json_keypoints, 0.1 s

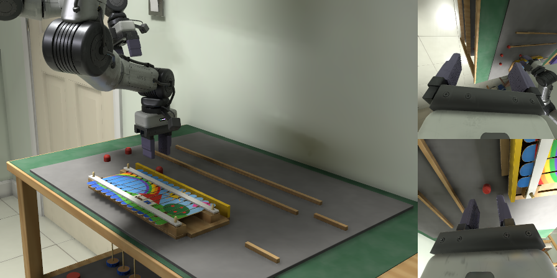R 165 -93 64, 0 0 -100, -96 -28 0, 36. L 223 330 235, 10 -38 -92, 22 -89 40, 94. Base. Camera -268 -1322 492, 41 87 -29, 91 -42 1
{"right": {"points": [164.9, -93.1, 184.0, 192.5, -85.0, 64.1, 138.3, -100.8, 63.9]}, "left": {"points": [210.3, 375.7, 345.5, 235.3, 278.8, 258.1, 210.0, 380.3, 212.7]}, "base": [0.0, 0.0, 0.000]}

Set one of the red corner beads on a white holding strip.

{"right": {"points": [166.1, -98.1, 176.0, 191.1, -90.6, 56.1, 141.7, -105.1, 55.9]}, "left": {"points": [210.3, 375.8, 345.5, 235.3, 278.9, 258.1, 210.0, 380.4, 212.7]}}
